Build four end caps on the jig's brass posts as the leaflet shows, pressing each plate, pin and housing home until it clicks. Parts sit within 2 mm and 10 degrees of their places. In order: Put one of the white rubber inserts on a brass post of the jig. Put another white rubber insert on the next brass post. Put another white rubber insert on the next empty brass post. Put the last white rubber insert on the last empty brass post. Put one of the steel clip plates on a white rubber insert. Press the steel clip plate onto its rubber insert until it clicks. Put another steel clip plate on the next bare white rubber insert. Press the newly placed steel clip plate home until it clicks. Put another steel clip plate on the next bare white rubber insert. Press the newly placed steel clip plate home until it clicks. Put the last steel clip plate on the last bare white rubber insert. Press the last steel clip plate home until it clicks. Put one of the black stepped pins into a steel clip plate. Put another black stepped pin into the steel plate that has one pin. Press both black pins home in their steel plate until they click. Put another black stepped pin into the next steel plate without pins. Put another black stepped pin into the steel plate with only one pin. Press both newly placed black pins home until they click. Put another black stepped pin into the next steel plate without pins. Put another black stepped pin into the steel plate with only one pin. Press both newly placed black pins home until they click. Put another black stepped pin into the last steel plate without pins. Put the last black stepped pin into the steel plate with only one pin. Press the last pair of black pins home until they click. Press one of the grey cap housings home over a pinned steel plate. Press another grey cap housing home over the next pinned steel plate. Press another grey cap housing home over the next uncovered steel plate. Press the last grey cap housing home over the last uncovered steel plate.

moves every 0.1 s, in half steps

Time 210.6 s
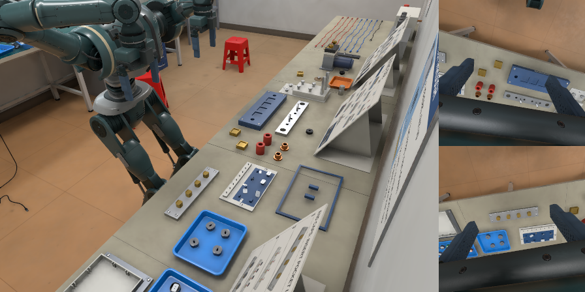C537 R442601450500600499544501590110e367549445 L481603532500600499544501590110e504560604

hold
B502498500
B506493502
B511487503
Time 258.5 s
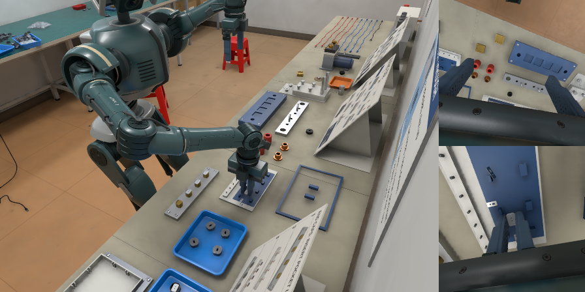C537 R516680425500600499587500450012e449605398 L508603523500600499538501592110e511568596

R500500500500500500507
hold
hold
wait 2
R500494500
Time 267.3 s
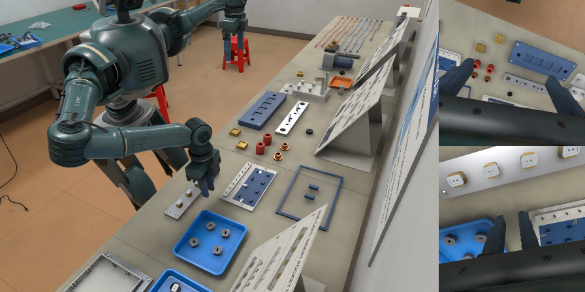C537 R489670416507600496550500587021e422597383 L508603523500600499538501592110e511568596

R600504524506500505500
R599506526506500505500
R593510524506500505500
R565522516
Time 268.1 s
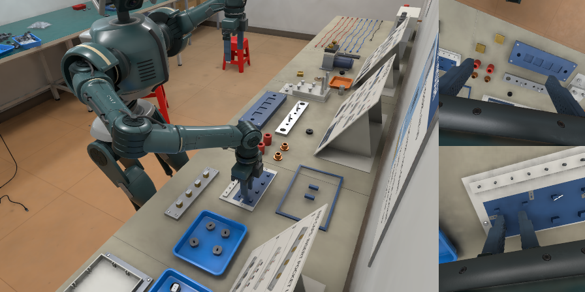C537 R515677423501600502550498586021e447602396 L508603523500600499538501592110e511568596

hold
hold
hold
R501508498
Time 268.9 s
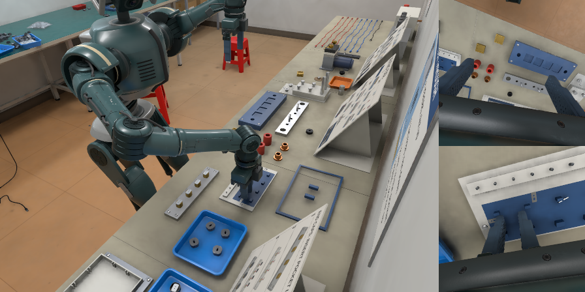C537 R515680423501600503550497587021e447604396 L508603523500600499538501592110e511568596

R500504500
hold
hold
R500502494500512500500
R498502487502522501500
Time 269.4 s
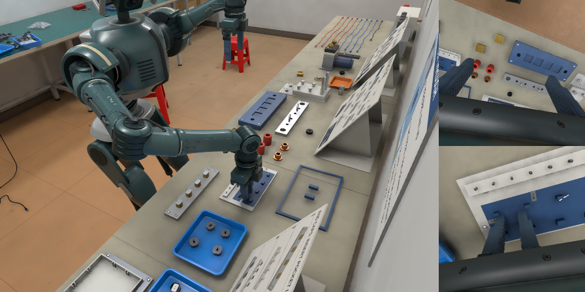C537 R515680422502600503555497584021e447604396 L508603523500600499538501592110e511568596

R497502485502522501500
R495502488500516500500
R492502491500502500500
R491502492500488500500
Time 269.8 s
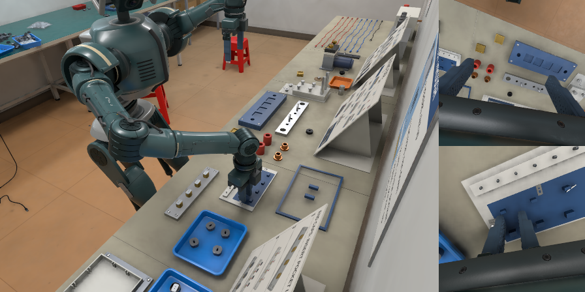C537 R514680419502600503560497580021e445604395 L508604523500600499538501592110e511568596

R491502495500488500500
R494502500
R491502508
R485502511
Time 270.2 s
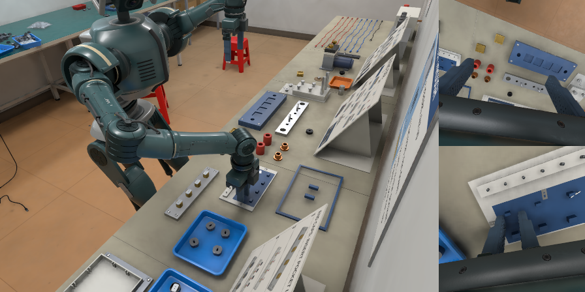C537 R512680420502600502557497582021e444604394 L508604523500600499538501592110e511568596

R487502510
hold
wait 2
R497502497
R495502493
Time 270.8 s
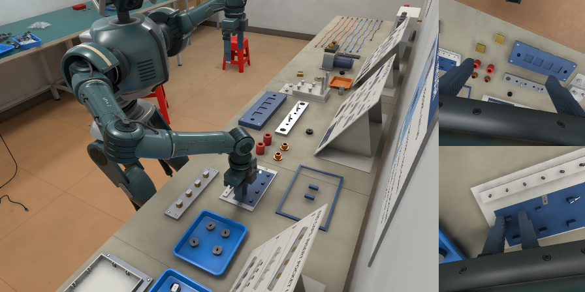C537 R511680421502600503557497582020e443604393 L508604523500600499538501592110e511568596

R494502492
R495502493
R498502496
hold
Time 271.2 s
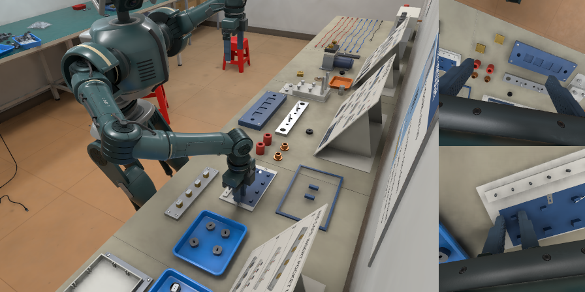C537 R510680419501600503557497582021e442603393 L508603523500600499538501592110e511568596

hold
R502500501
R503498503
R503494503
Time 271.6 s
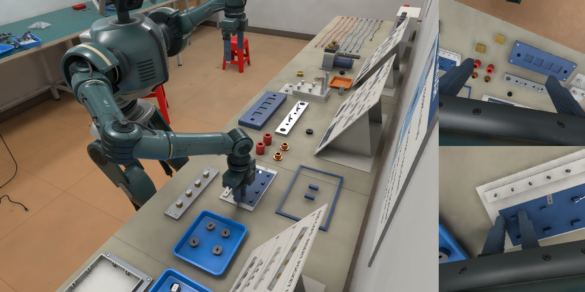C537 R510680419501600503557497582021e442603393 L508603523500600499538501592110e511568596

R501488498500504500491e503490500
R498486493500526500500e500486497
R496490489499548502500
R496492486499562502500
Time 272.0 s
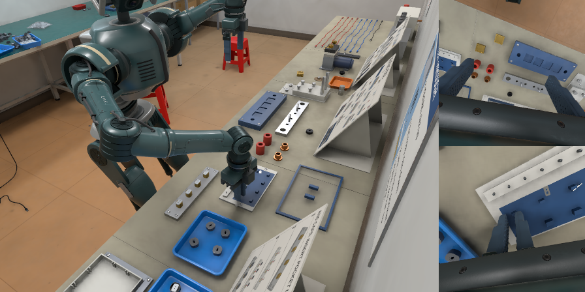C537 R510678418501600502571498570012e442601392 L508603523500600499538501592110e511568596

R494496485500568503500
R493498484500572503500
R493500484499572502500
R493500484499570502500
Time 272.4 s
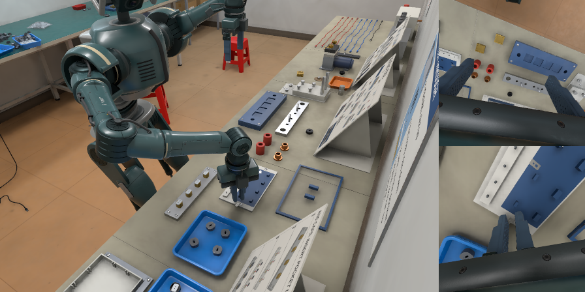C537 R508677415501600501597499523012e440601391 L508603523500600499538501592110e511568596

R493500484500570503500
R493500484500572503500
R494502485499570502500
R494504485499568502500
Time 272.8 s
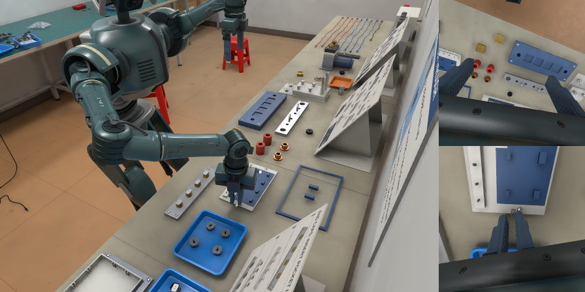C537 R507677411500600500595500470012e438602390 L508603523500600499538501592110e511568596

R494504485499562502500e498498499
R496506492499538502500e500498500
R500506497e500498500
hold
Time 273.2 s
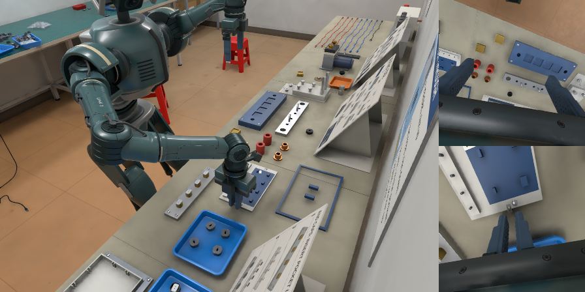C537 R506678409499600499582500443012e437602390 L508604523500600499538501592110e511568596

R500500500500500500500
hold
hold
R500506500500498500500
R500510500502496501500
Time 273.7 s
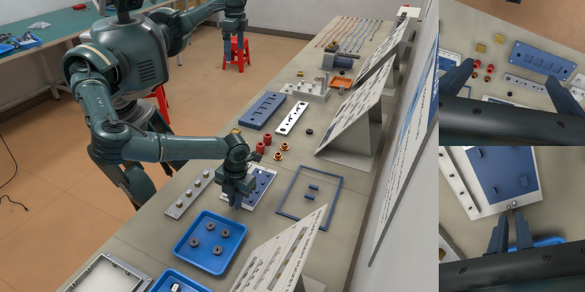C537 R506679409499600499583500444012e438602390 L508603523500600499538501592110e511568596

R500510500
R500508500
R500506500
hold
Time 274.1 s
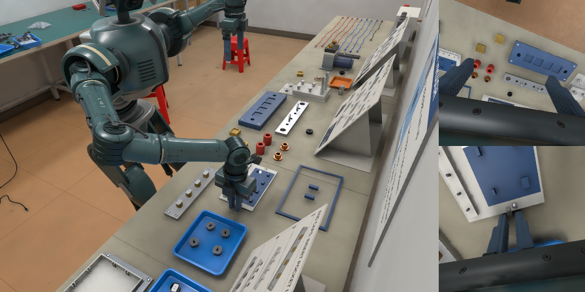C537 R506681409498600500583501445012e438603390 L508603523500600499538501592110e511568596

hold
R499500502500500500497
hold
R500500500
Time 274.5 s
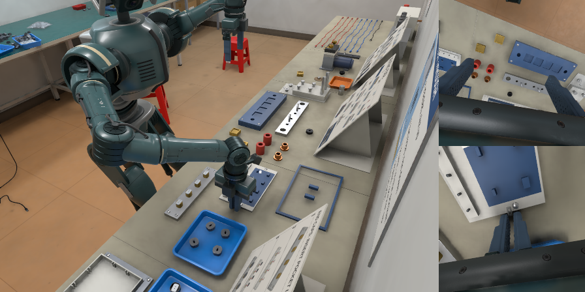C537 R506681409498600500583501445008e438603390 L508603523500600499538501592110e511568596

R501500498500500500497
hold
hold
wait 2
R499494502500500500509
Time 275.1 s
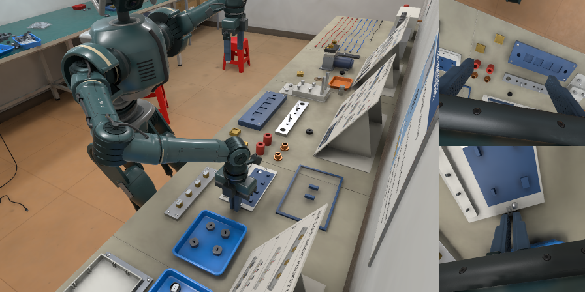C537 R506681409498600500583501445006e438603390 L508603523500600499538501592110e511568596

R499486502
R496470505
R490458512500498500500
R469462537
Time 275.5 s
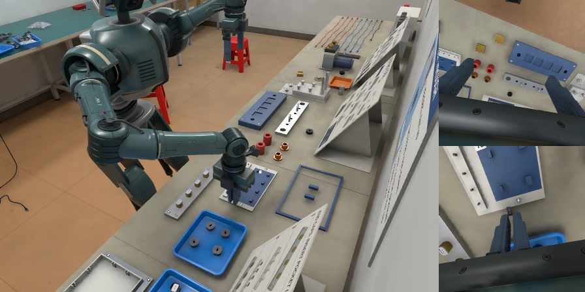C537 R504674412499600500584501445006e436600389 L508603523500600499538501592110e511568596

R449472564500496500500
R437484578500496500500
R434492581500496503500
R436498579500496503500
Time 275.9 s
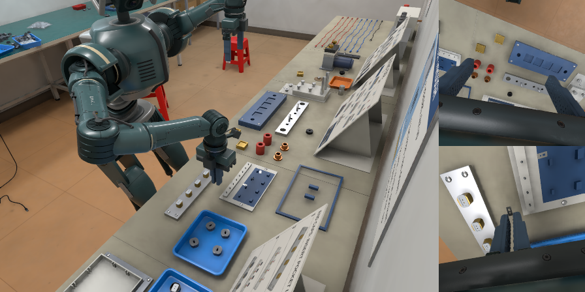C537 R491670429499600499585501448006e432598387 L508603523500600499538501592110e511568596

R438502576502496501500e502500501
R450504560500496500500e504496501
R467506543e507504504
R483510523502498501500e505510504
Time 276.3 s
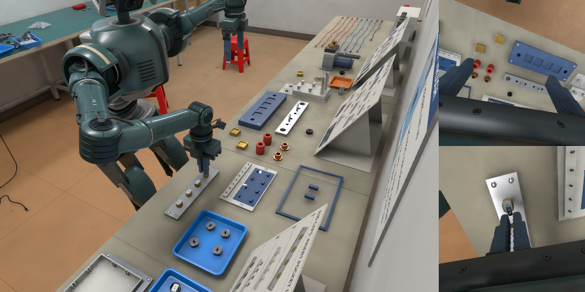C537 R481671441499600499586500450006e433599387 L508603523500600499538501592110e511568596

R495510506e502504501
hold
hold
hold
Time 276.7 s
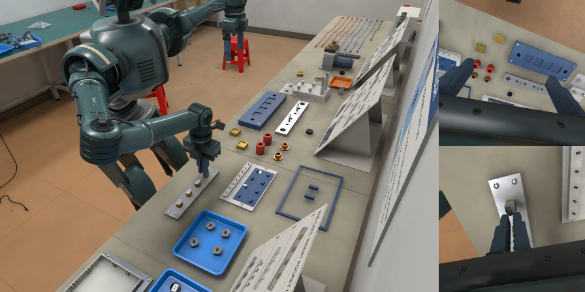C537 R481672441499600500587501450006e433599387 L508603523500600499538501592110e511568596

hold
hold
R501506498
R500510497500502500500
R500510497
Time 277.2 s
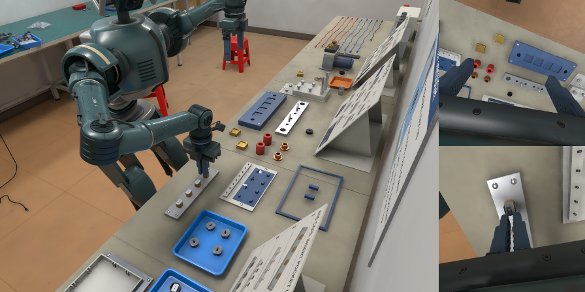C537 R481674441499600500586501450006e433600387 L508603523500600499538501592110e511568596

R501506498
R500504500
hold
R500502500
hold
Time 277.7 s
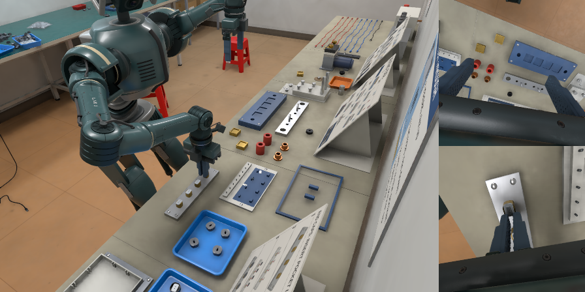C537 R481675440499600500586501449006e433600387 L508603523500600499538501592110e511568596

hold
hold
R499500502500500500505
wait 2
R500498500500500500510
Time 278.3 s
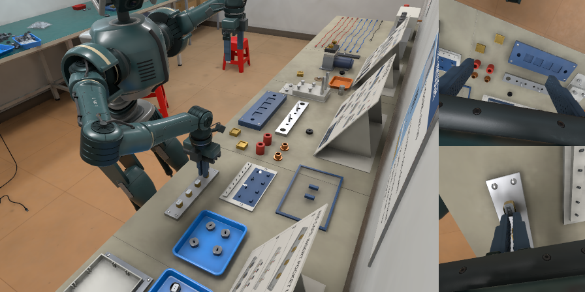C537 R481675441499600500586501449006e433600387 L508603523500600499538501592110e511568596

R500498500500500500507
hold
hold
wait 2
R500496500
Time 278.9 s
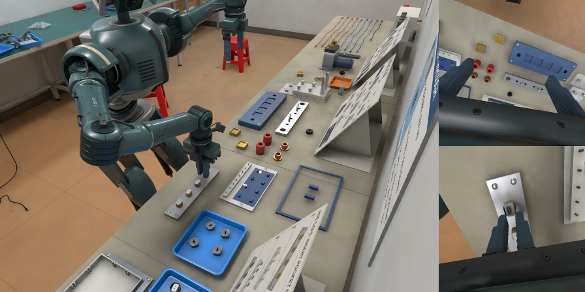C537 R481674441499600500586501449013e433600387 L508603523500600499538501592110e511568596

R502494501500500500487
R507496511
R513500519
R510504516
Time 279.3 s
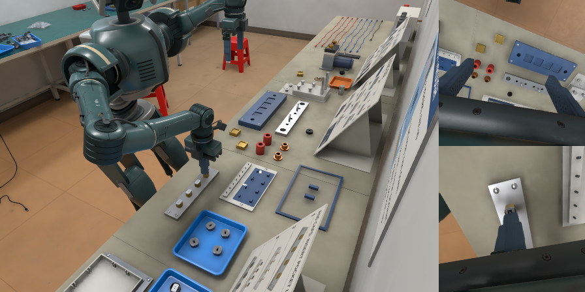C537 R483674443499600500586501449000e435600389 L508603523500600499538501592110e511568596

R503506505
R500508500
R500508500
R500506500
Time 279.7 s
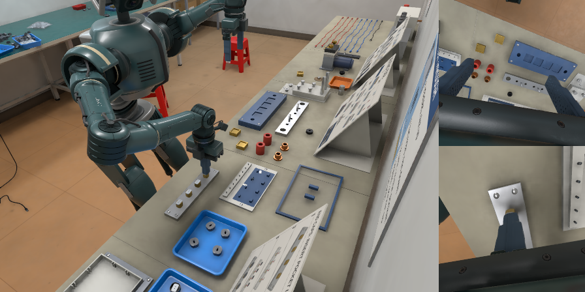C537 R483675443499600500586501449000e436601389 L508603523500600499538501592110e511568596

hold
hold
R499498502
R502490501500496500519
R514482499500480500500
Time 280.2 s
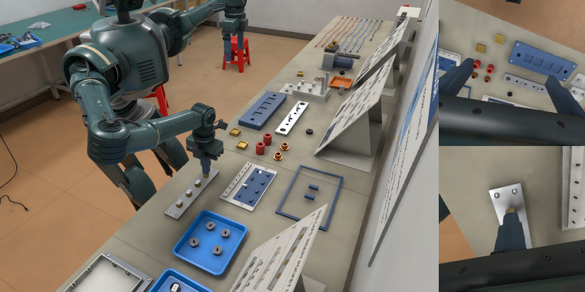C537 R484673443499600500588501452003e436601389 L508604523500600499538501592110e511568596

R528480498500462500500
R542486496500446500500
R548492496500434500500
R552496497501430498500
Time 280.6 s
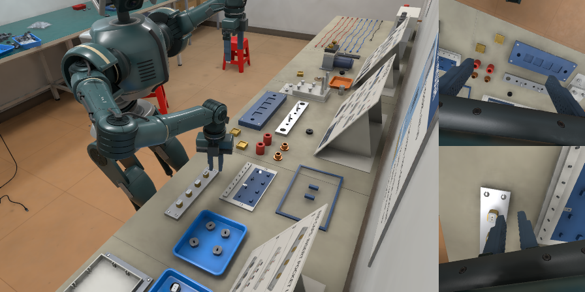C537 R493671443499600499600501494019e441599391 L508603523500600499538501592110e511568596

R552498497501430498500e531490519
R554500496500428500500
R552500494500428500500
R551500496500430500500
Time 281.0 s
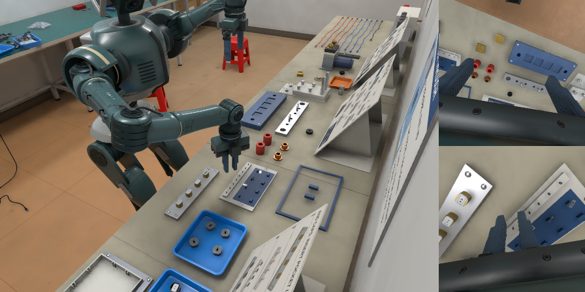C537 R504671442498600499589502546019e448598396 L508603523500600499538501592110e511569596

R551502496500430500500
R552502497500428500500
R552504497501428498500
R552506497501428498500
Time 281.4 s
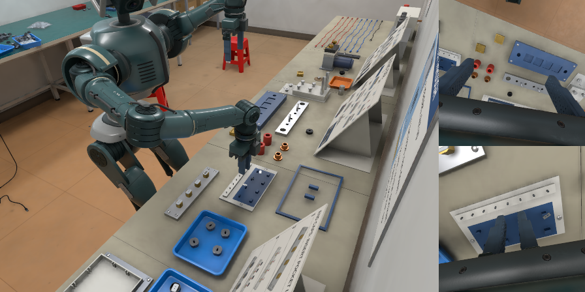C537 R516671441498600499552502585019e454599401 L508603523500600499538501592110e511569596

R551508496500432500500
R541518495498446499500
R528526498500462497500
R514524499500480500500
